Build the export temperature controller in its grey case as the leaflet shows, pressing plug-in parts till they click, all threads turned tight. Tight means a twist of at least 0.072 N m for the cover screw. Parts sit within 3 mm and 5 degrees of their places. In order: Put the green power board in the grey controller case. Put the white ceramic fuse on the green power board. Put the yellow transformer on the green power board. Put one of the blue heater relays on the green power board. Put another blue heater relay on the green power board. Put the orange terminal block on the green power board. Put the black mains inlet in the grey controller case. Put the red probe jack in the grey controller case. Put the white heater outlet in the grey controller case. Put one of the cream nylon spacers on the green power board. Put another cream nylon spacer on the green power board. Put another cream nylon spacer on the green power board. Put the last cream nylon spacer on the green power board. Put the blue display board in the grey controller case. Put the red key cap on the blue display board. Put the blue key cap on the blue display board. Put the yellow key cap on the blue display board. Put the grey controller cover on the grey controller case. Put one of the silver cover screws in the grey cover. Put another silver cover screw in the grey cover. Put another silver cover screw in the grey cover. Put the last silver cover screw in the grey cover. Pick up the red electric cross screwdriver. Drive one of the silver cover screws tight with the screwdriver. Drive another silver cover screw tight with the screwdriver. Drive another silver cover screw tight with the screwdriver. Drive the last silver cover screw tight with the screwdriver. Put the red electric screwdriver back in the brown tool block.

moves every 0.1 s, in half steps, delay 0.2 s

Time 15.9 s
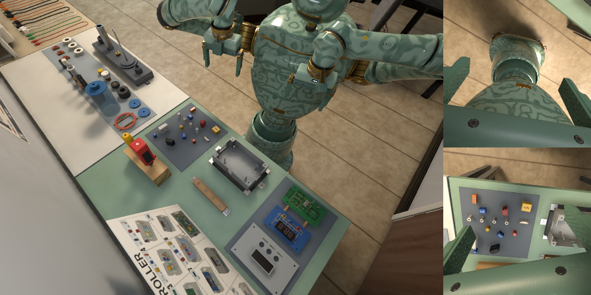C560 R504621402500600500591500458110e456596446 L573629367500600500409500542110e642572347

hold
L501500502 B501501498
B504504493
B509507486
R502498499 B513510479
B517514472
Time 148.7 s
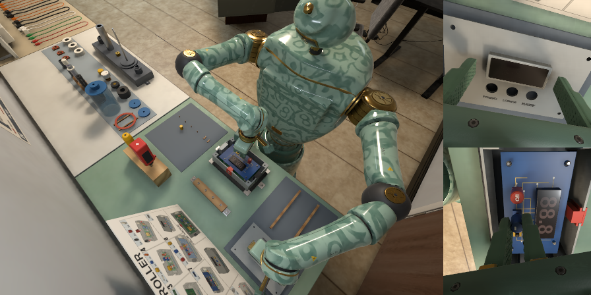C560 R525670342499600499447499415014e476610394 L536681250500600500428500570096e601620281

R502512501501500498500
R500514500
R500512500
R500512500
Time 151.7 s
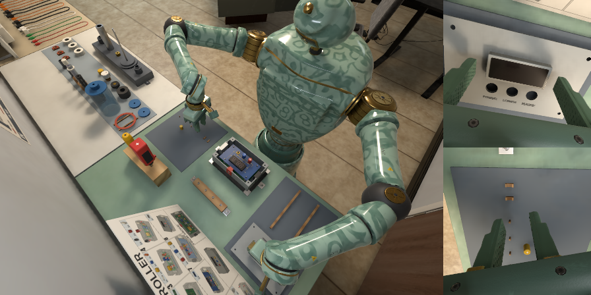C560 R479663371501600499450499414031e461606439 L536681250500600500428500570096e601620281

R414534556502498501500
R445558535
R473568518
R490558508
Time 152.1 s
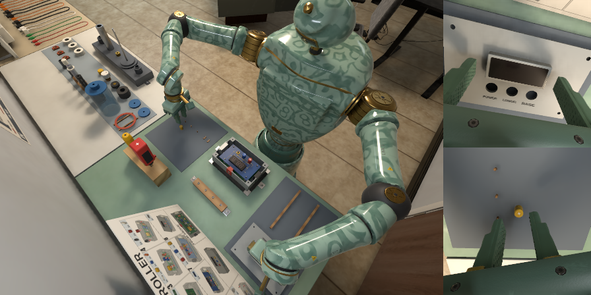C560 R460669384501600499451499413031e462610455 L536681250500600500428500570096e601620281

R498538503
hold
R502502501
hold
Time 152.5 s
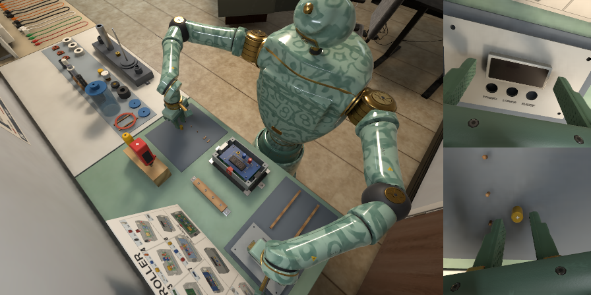C560 R457680385500600499451499413031e461615457 L536681250500600500428500570096e601620281

hold
R500516500
R501532498
R501524498
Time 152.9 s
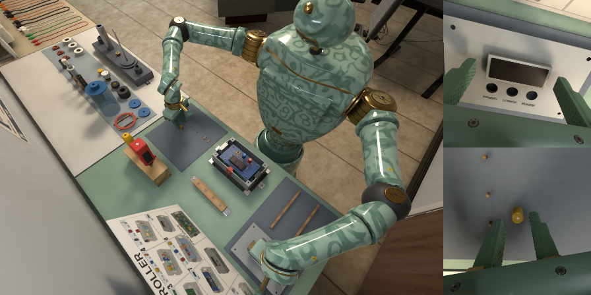C560 R458681385500600499451499413031e461616457 L536681250500600500428500570096e601620281

R502510501
hold
hold
R500498500500500500469
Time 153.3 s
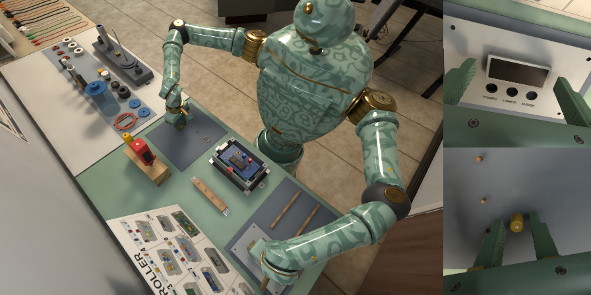C560 R458685385500600499450499413031e461618456 L536681250500600500428500570096e601620281

hold
hold
hold
hold
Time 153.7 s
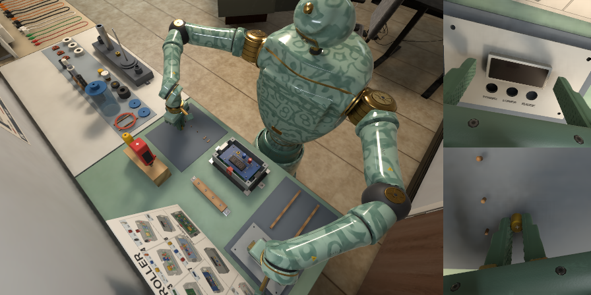C560 R458685385500600499450499413013e461618456 L536681250500600500428500570096e601620281

hold
R502458501
R506416499
R523404487502502501500
R545416472503504499500
R572448457501506498500
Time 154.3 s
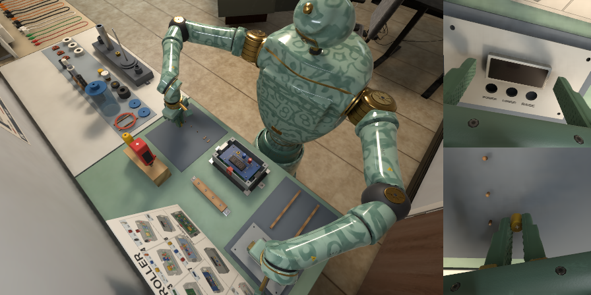C560 R458676385500600499451499413013e462614457 L536681250500600500428500570096e601620281

R592480446500508500500
R598496443500508500500
R601500440499508497500
R601500440499508497500
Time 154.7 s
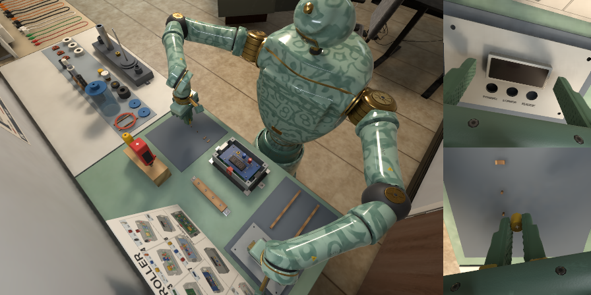C560 R472664376499600500447499415013e461608447 L536681250500600500428500570096e601620281

R602500441498508499500
R601500443498508499500
R600500442498508499500
R598502441498508499500
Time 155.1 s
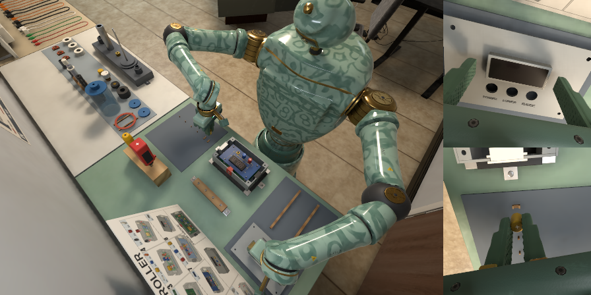C560 R491664364499600501442500418013e462607427 L536681250500600500428500570096e601620281

R592506446498508499500
R566520463
R538534480498502499500
R516528491
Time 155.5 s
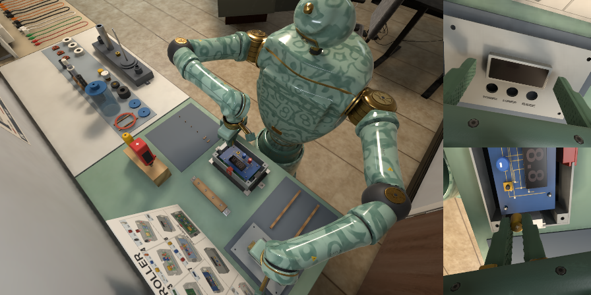C560 R515665350499600501437500423013e470608405 L536681250500600500428500570096e601620281

R504514498
hold
hold
hold
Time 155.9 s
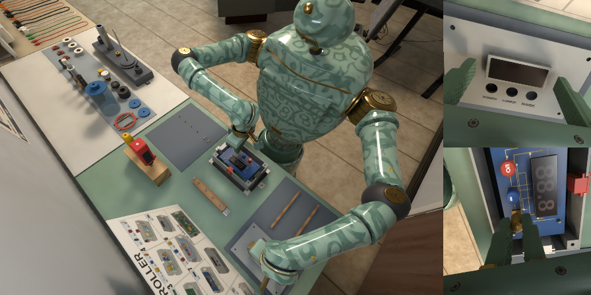C560 R520670347500600500436500423013e472612400 L536681250500600500428500570096e601620281

R499506502
R501512503500502500500
R501512503
R500512500
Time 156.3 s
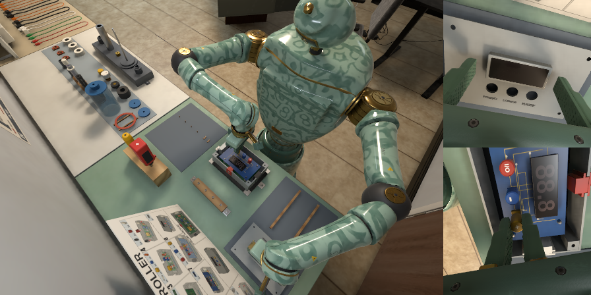C560 R520671347500600500436500423013e472612400 L536681250500600500428500570096e601620281

R500512500
R502510501
R500512500
R499508502
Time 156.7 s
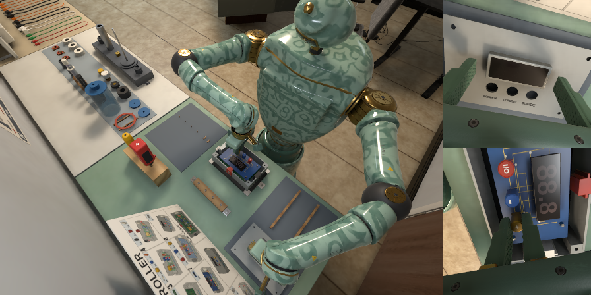C560 R520673347500600500435500424013e471613400 L536681250500600500428500570096e601620281

R499504502
R500500500
R500498500
hold
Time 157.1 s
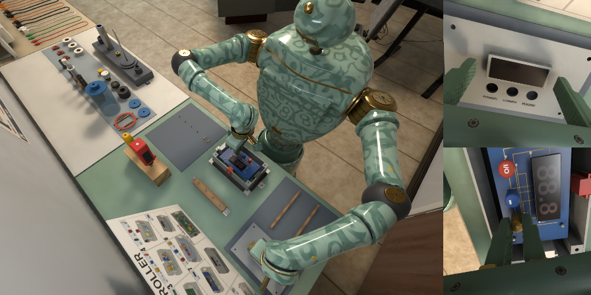C560 R520673347500600500435500424013e471614400 L536681250500600500428500570096e601620281

hold
R501498503500500500510 L501514503500502500500
R501494503500500500506 L501526503497502501500
R500474500 L499520502
R496452502 L500508500500500500460
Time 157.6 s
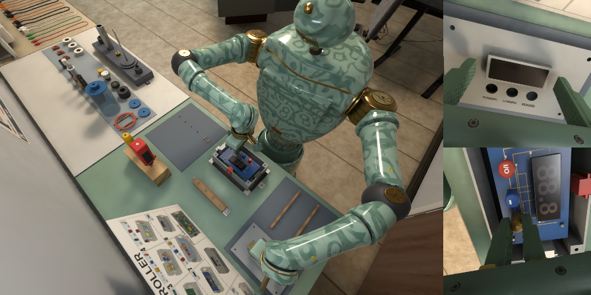C560 R520673347500600500435500424018e471613400 L536682250500600500429500570096e601621281

R473442508 L501500503500500500460
R444446515500502500500 L501498503500500500460
R416468521500504500500 L499498502500500500490
R398492526500504500506 L500498500500500500490
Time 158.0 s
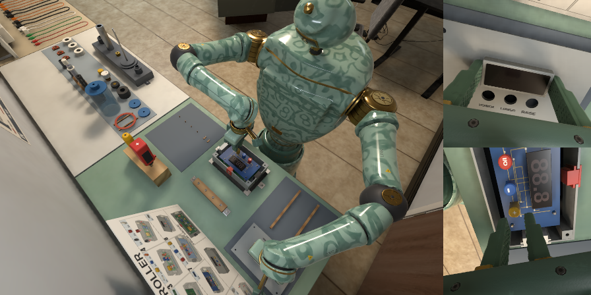C560 R517665348500600500435500424019e471608403 L536685250500600499429501571079e601622281

R393506527500504500500 L500498500500500500490
R393506527502504501500
R394506528501504503500
R394506528501504503500
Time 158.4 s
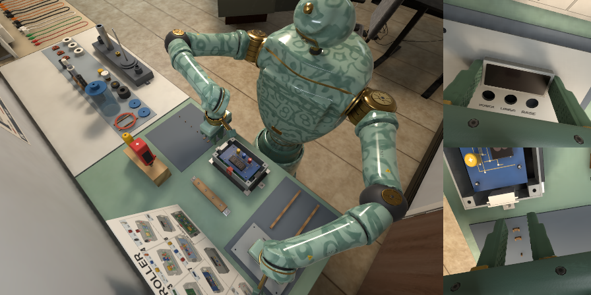C560 R496661353501600499433500426025e465606418 L536685250500600499429501571079e601622281

R398506526502504501500
R405506523500504500500
R427504519
R452502514501502503500
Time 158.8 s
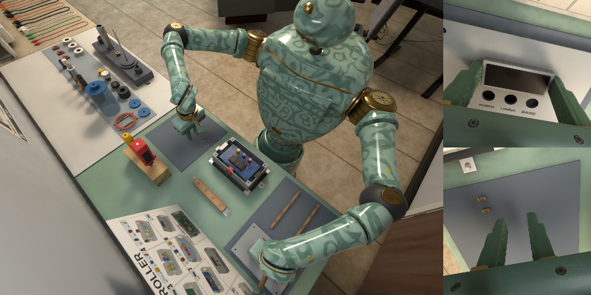C560 R473663359501600500431500428025e462607430 L536685250500600499429501571079e601622281

R477500506
hold
hold
hold
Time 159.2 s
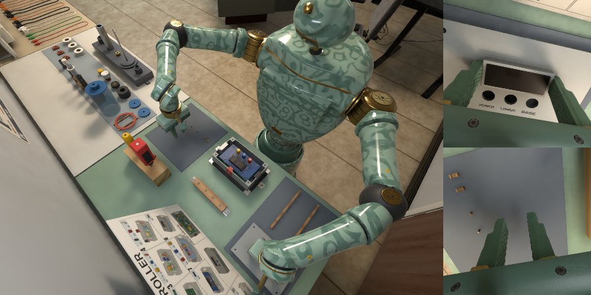C560 R461664362500600500430500429025e461607434 L536685250500600499429501571079e601622281

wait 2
L503498502
hold
L502498501
hold
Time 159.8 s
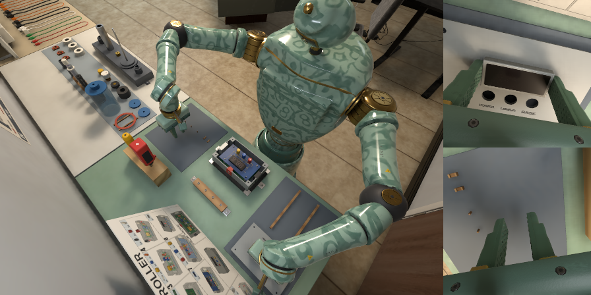C560 R461664362500600500430500429025e461607433 L536685250500600499429501571079e601622281

hold
L502482501
L502464501
R501498503 L502444501
L500428507
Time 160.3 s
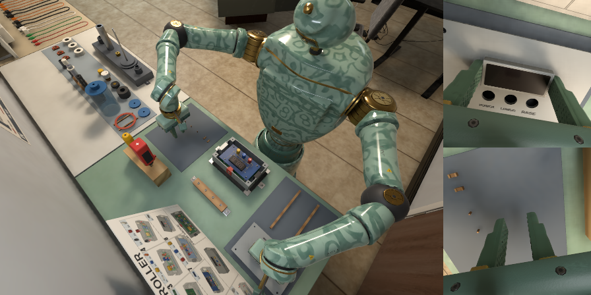C560 R461664361500600500430500429025e461607433 L536684250500600499429501571079e601621280

L493416532
L486418563
L481448596e506454506
L477482617
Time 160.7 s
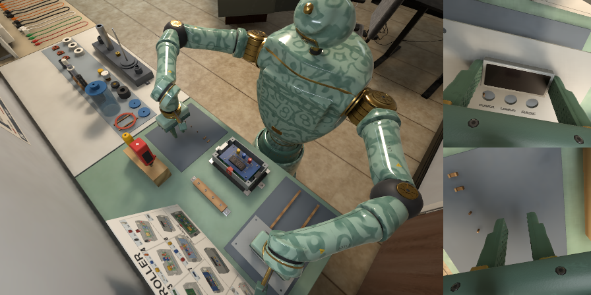C560 R461664362500600500430500429025e461607434 L535667255500600499429501570079e603614281

L476498626
L473502629
L473500629
L473498629
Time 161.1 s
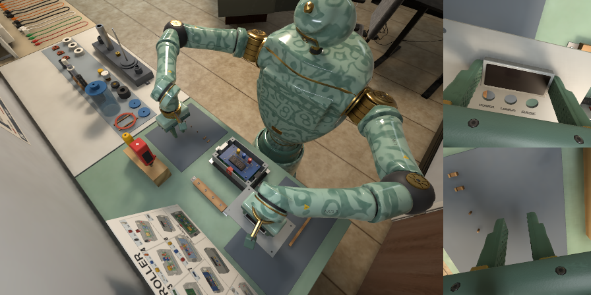C560 R461664362500600500430500429025e461607434 L530663280500600498429501570079e603606282

L473498629
L474500627
L475500630
L477502624
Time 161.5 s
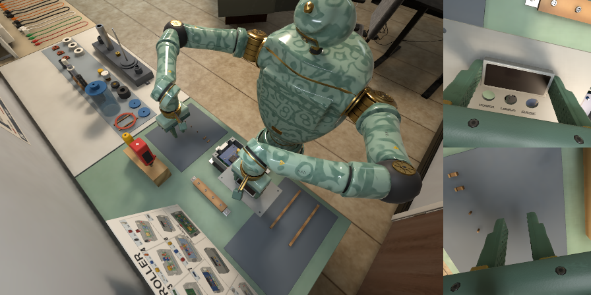C560 R461664362500600500430500429025e461607434 L524663308500600498429501570079e594601287

L481514596
L488524562502500501500
L494520530
L501508510
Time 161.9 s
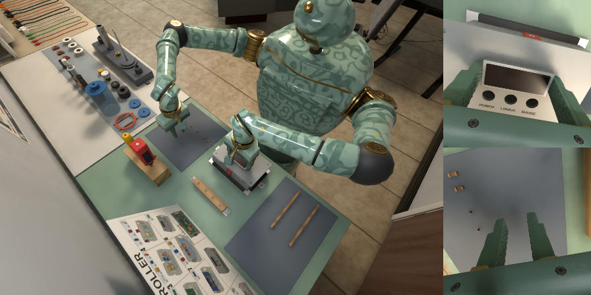C560 R461663362500600500430500429025e461607434 L519665331500600499429501570079e581597295

hold
hold
hold
hold
hold
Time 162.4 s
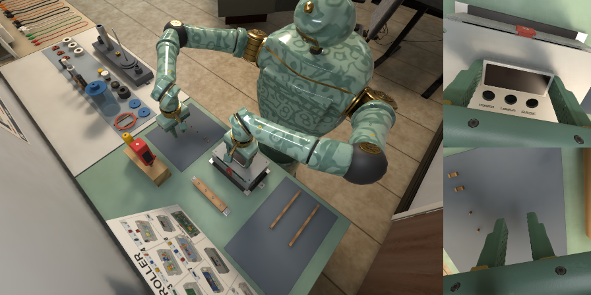C560 R461664362500600500430500429025e461607434 L519667333499600499429500570079e579599296

L501502503
L499506502
L500508500
L502508501
L502508501
